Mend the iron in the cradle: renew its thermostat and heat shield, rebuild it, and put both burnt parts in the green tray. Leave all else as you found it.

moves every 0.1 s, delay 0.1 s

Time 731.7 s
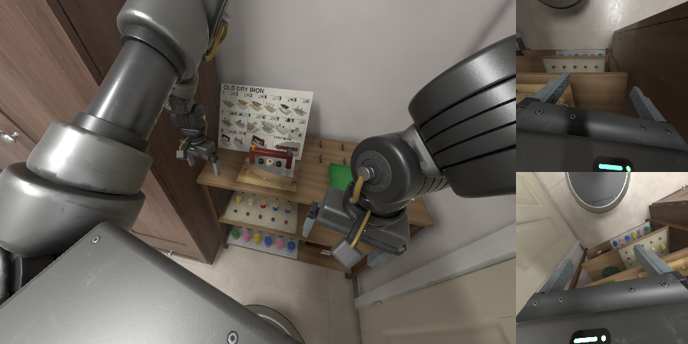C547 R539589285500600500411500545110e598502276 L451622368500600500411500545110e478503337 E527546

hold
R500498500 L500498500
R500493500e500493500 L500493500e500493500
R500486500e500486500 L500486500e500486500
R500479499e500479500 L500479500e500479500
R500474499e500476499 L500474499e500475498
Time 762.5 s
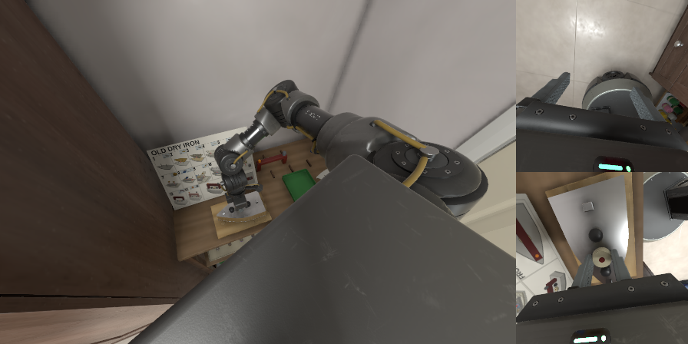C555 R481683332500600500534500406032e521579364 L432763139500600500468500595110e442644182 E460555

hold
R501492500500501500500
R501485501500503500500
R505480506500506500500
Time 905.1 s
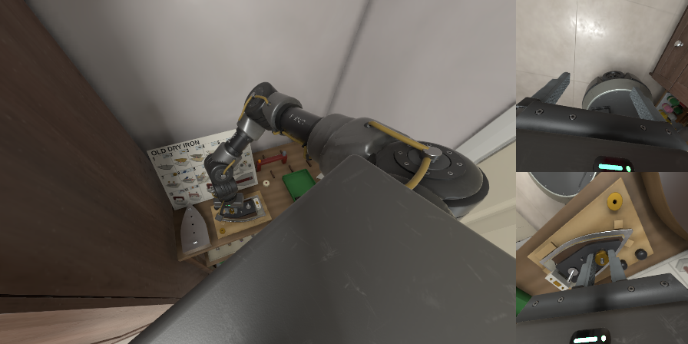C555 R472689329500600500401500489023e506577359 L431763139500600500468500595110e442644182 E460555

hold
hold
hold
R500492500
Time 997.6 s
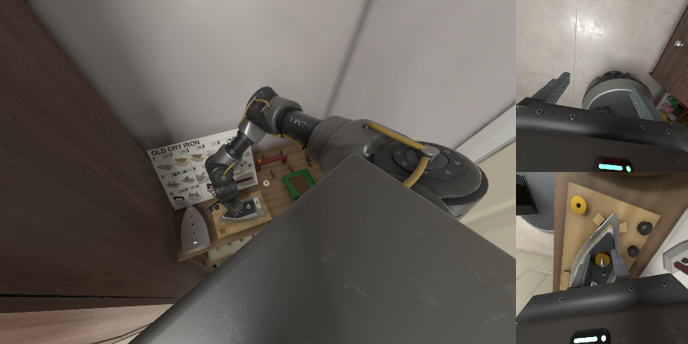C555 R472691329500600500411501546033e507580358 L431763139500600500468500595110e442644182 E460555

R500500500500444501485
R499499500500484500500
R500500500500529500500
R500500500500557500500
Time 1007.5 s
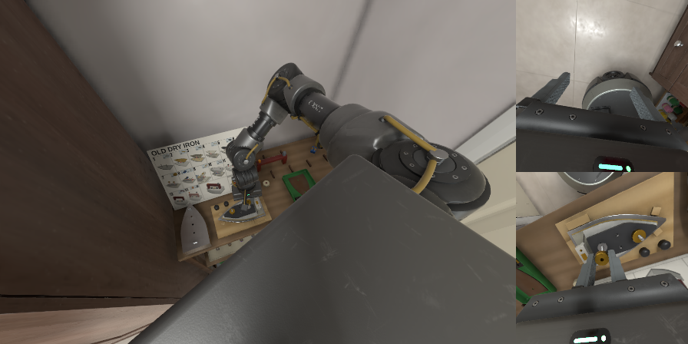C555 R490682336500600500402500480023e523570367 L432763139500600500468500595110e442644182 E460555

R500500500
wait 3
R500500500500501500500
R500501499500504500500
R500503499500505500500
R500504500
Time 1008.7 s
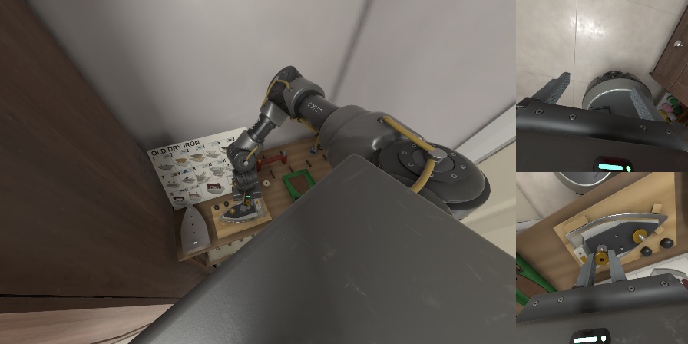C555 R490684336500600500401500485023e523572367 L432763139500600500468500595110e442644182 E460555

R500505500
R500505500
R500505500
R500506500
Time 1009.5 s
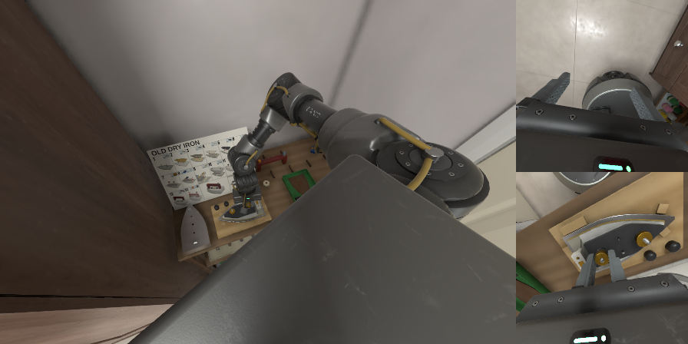C555 R490689336500600500401500485023e523576366 L432763139500600500468500595110e442644182 E460555

R500506500
R500506500
R500500500
hold
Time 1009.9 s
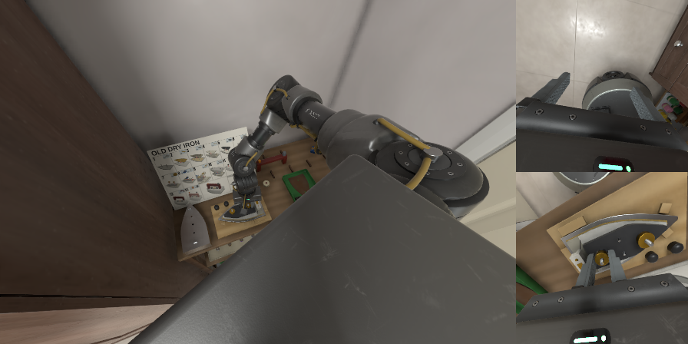C555 R490690336500600500401500485023e522576366 L431763139500600500468500595110e442644182 E460555

hold
hold
hold
hold
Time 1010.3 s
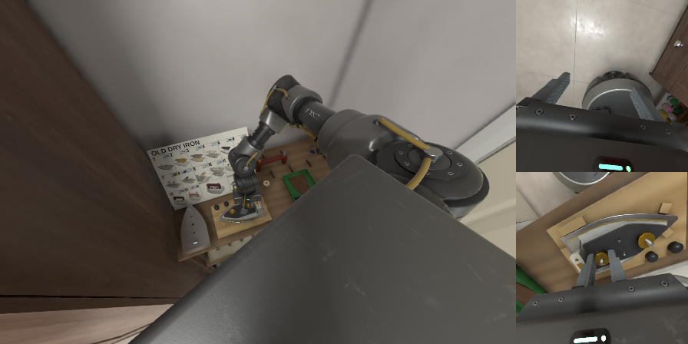C555 R490690336500600500401500485023e522576365 L431763139500600500468500595110e442644182 E460555

R500500499500524501500
R500500499500549501500
R500500499500563501500
R500500500500565501500
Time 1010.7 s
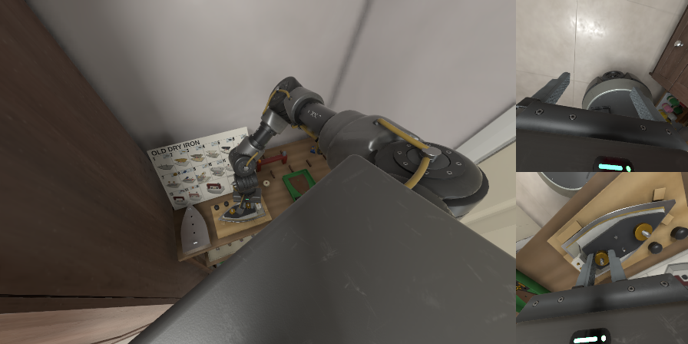C555 R490690336500600500403500526023e526579365 L432763139500600500468500595110e442644182 E460555

R500500500500565500500
R500500500500565500500e511511498
R500500500500566500500
R500500500500565501500
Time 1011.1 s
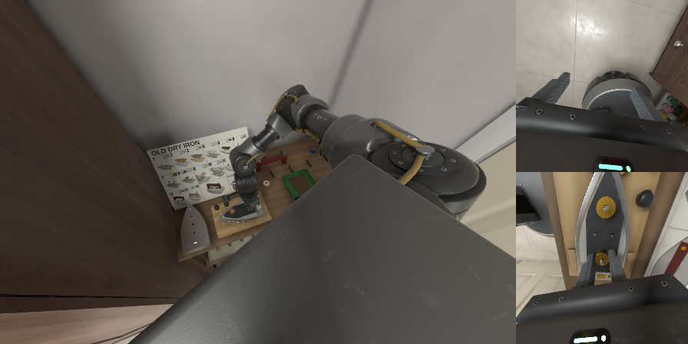C555 R490690336500600500459500591023e531584365 L432763139500600500468500595110e442644182 E460555

R500500500500565501500
R500500501499565500500e509509498
R500500501499565500500
R500500501500565500500
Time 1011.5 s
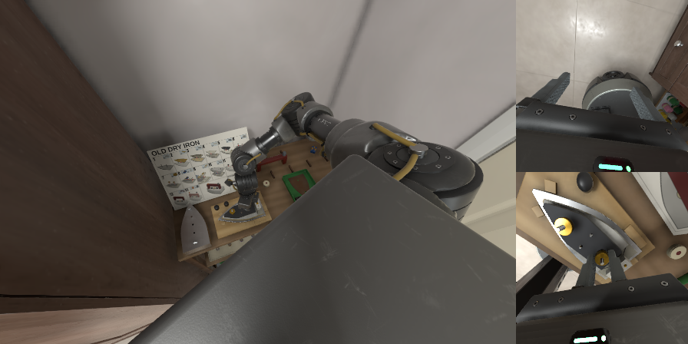C555 R490690336500600500544500590023e535589364 L431763139500600500468500595110e442644182 E460555

R500500501500565500500
R500500501500565500500
R501500501500565500500
R501500501500566500500e508509496
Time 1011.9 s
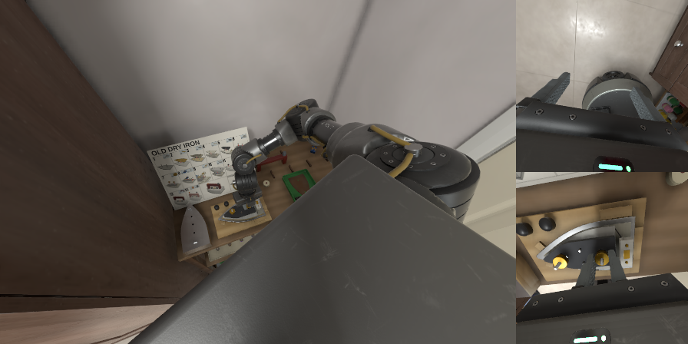C555 R490690336500600500597500523023e539594362 L432763139500600500468500595110e442644182 E460555

R501500501500565500500
R501500501500566500500
R501500501500565500500
R501500500500565501500
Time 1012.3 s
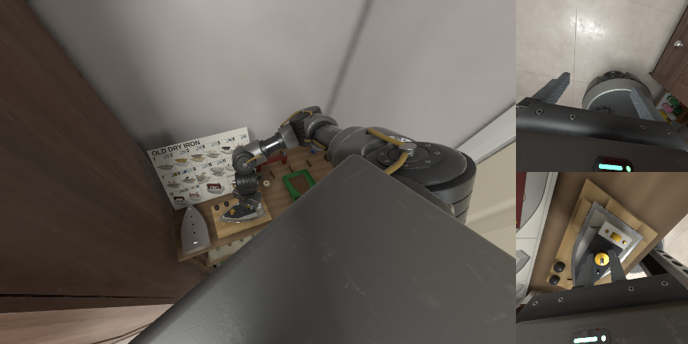C555 R490690336500600500579500439023e541598360 L432763139500600500468500595110e442644182 E460555

R501500500500565501500e506508496
R501500500499566500500
R501500500499565500500e500500500
R501500500500565500500
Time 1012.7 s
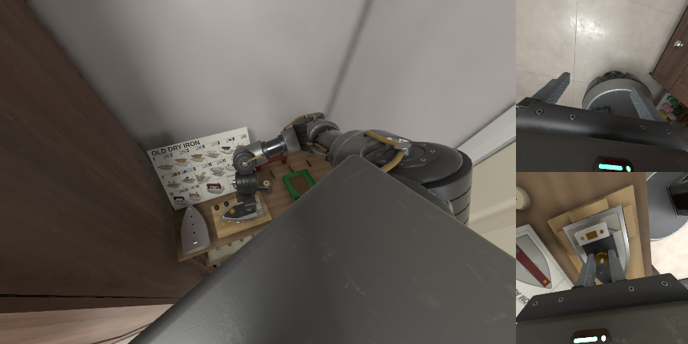C555 R490690336499600500502500400023e543600358 L432763139500600500468500595110e442644182 E460555

R501500500500565500500e498497502
R501500500499558500510
R501500500499517500500e498495503
R501500500500471500500
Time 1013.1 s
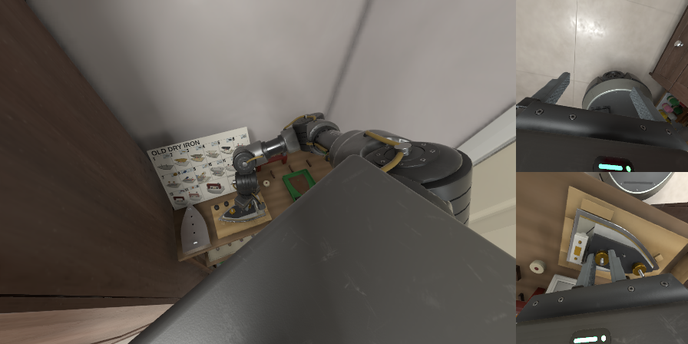C555 R490690336500600500430500428023e543600359 L432763139500600500468500595110e442644182 E460555

R501500500500442500500
R500500500500436500500
R499500500500435500500e493488506
R499500500501435500500
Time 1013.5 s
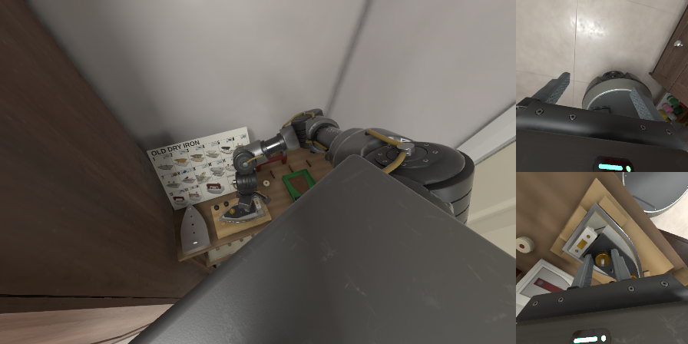C555 R490690336500600500495500400033e541596361 L432763139500600500468500595110e442644182 E460555

R500500500501435500500
R500500499500436500500
R500499500500436500500e491488505
R500500500500435500500
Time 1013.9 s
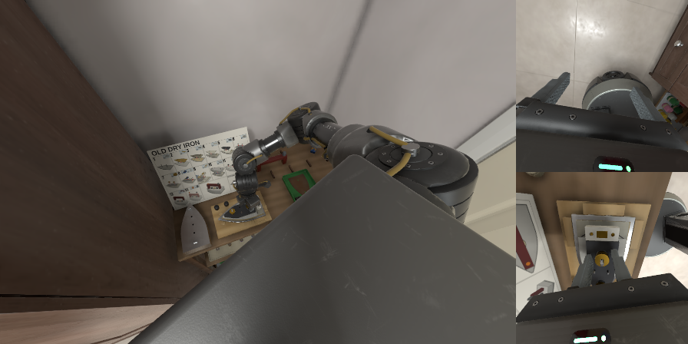C555 R490690336499600500574500433033e538592362 L432763139500600500468500595110e442644182 E460555

R500500500500436500500
R500500500500436500500
R499499500501436500500e489487504
R500499500501436500500
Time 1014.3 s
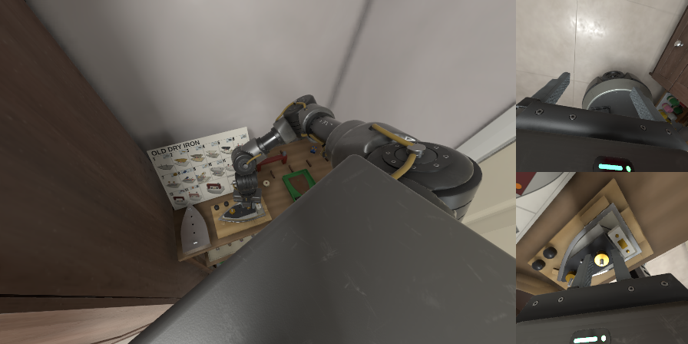C555 R490690336500600500599500514033e534588364 L432763139500600500468500595110e442644182 E460555

R500500500500436500500
R500500500500436500500
R500500500500436500500e487487503
R500500499500436500500
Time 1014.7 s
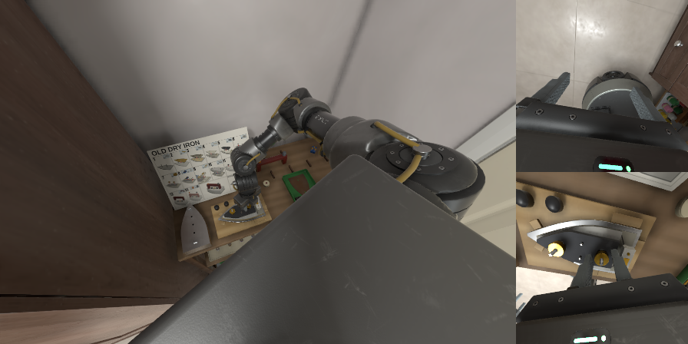C555 R490690336500600500553500585033e530583365 L432763139500600500468500595110e442644182 E460555

R500500500500435500500
R500499500500435500500e496496500
R500499500500436500500e500499500
R501500500500436500500e502501500
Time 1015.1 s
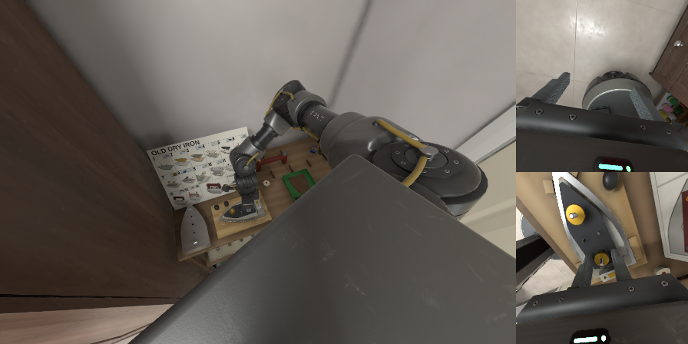C555 R490690336500600500468500595033e527580365 L432763139500600500468500595110e442644182 E460555

R501500500500436500500e500500500
R500500500501435500500e500500500
R500500500501436500500
R500500499500444500485
